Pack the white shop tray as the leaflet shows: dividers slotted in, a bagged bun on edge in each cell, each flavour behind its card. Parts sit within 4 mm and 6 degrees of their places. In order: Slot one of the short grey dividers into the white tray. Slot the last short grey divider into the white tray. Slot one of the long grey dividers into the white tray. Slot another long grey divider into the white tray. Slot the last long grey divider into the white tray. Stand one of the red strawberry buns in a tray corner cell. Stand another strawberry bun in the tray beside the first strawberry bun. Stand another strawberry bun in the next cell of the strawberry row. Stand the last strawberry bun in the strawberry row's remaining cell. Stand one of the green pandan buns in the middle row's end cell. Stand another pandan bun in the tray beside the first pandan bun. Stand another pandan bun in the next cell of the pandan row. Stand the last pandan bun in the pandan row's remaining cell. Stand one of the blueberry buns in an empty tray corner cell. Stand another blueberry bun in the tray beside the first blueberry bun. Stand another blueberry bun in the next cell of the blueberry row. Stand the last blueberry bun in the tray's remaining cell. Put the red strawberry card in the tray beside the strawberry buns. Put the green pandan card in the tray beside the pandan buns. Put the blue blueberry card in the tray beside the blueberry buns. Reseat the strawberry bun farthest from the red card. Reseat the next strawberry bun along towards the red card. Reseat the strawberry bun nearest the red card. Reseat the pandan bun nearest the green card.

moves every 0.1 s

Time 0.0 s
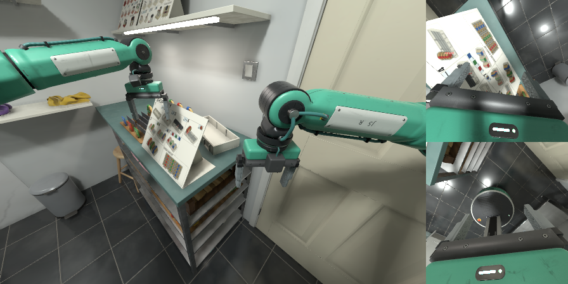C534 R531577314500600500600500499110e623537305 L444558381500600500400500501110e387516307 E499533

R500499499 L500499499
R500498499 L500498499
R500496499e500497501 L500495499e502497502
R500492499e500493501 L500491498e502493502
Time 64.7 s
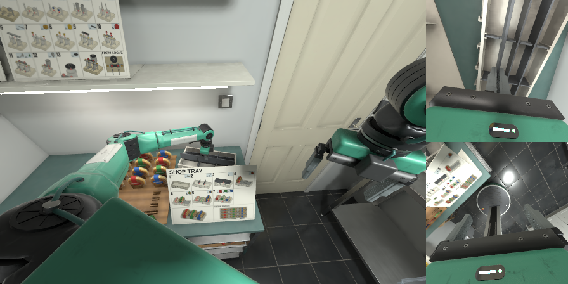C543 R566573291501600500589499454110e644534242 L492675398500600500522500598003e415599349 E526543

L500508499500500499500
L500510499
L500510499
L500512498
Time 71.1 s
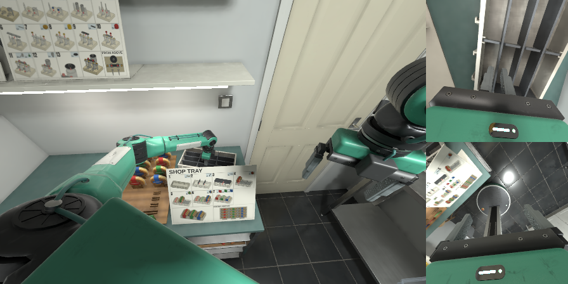C543 R566573291501600500589499454110e644534242 L491685399490600501522501598016e421603349 E526543

L472483503500498499500
L461482505500497499500
L453482506500496499500
L452482506500496498500
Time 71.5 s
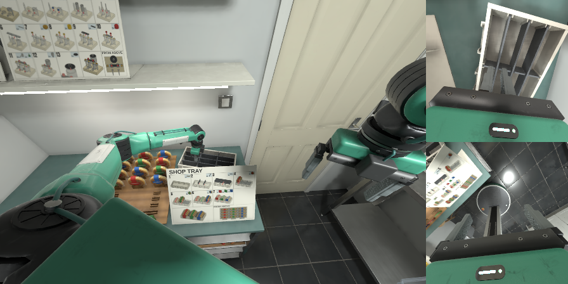C543 R566573291501600500589499454110e644534242 L473678402492600501517500599016e408597347 E526543

L451482506500497498500
L452482506500497499509
L452482507500496499500
L452482507500496499514e474482489
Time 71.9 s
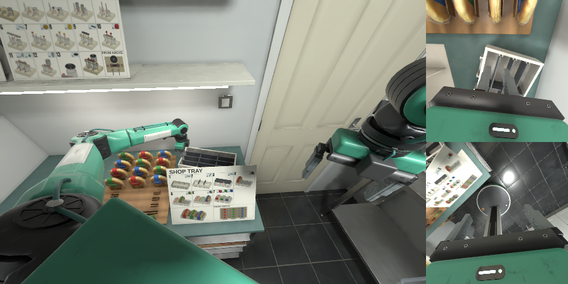C543 R566574291501600500589499454110e644534242 L452670406494600501512500599032e393591341 E526543

L451482506500497499500
L451482506500497499507
L451483506500496499500
L452483507500496499506
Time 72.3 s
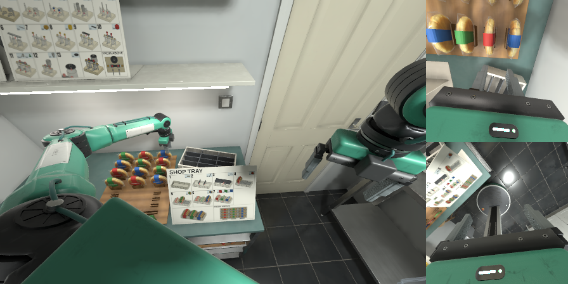C543 R567574291501600500589499454110e644534242 L431664410496600500506500600045e382584336 E526543

L451482507501497499500
L452484506501497499500
L451485506500496499500
L451490505500496499500
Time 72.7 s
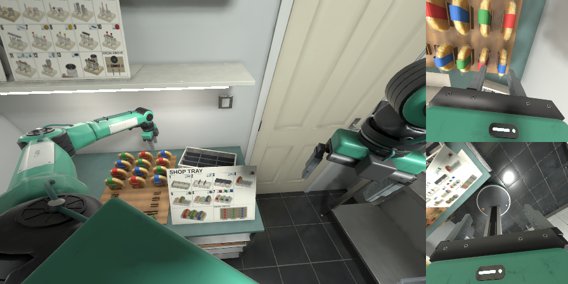C543 R567574291501600500589499454110e645534242 L409657414498600500501500600044e374578331 E526543

L451498505500496498500
L455508505500497499500
L460518503500497499500
L469523502
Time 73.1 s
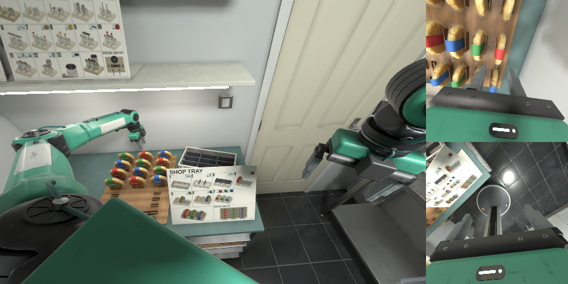C543 R567574291501600500589499454110e645534242 L390663416501600500496500600044e373578328 E526543

L482522500501499500500e506507505
L493515499
L498505499
hold
